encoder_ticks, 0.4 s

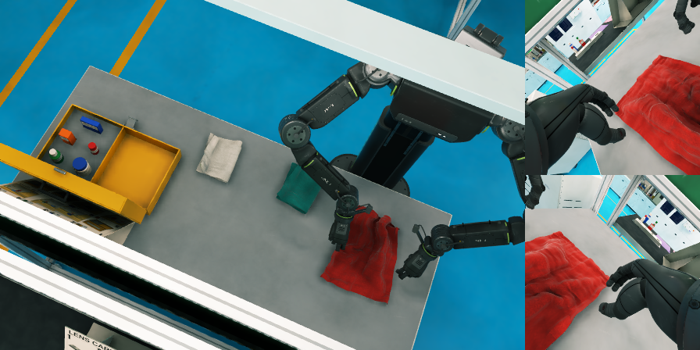R joints 64 36 -111 103 17 -51 94, 463 -83 128, -4 8 -100, 98 18 -3, 29, tips 13 19 105, 20 60 105, 5 60 106, -8 34 56, -18 33 50. L joints 51 49 -94 106 18 -46 76, 460 149 127, -5 -9 -100, -98 21 3, 29, tips 12 -19 104, 20 -60 106, 5 -60 105, -8 -34 56, -18 -33 50. Torso joints 917. Base. Camera 1040 -245 1894, -36 -10 -93, -41 91 6
2781,2461,787,3225,2238,1464,3114,29,13,19,105,20,60,105,5,60,106,-8,34,56,-18,33,50,2632,2607,976,3251,2255,1526,2910,29,12,-19,104,20,-60,106,5,-60,105,-8,-34,56,-18,-33,50,917,0,0,2048

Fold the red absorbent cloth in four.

2744,2488,749,3428,2165,1251,3191,30,13,19,105,20,60,105,5,60,105,-8,34,55,-18,33,51,2552,2662,961,3465,2134,1322,3012,29,12,-18,104,20,-60,106,5,-60,105,-8,-34,56,-18,-33,50,917,0,0,2048
